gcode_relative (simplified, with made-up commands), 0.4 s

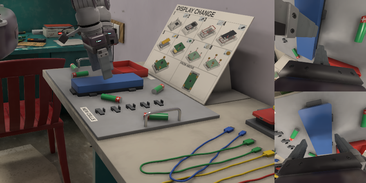R 398 27 75, 24 1 -97, -7 100 -1, 94. L 448 106 62, 5 -39 -92, -6 92 -39, 0. Base. Camera 115 -939 363, 37 87 -33, 92 -38 4

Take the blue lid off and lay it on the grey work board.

T1 G91 G1 X-0.8 Y1.4 Z-25.2
T2 G91 G1 X1.1 Y-14.1 Z-27.8 A0.0 B-0.4 C0.0 S0.0
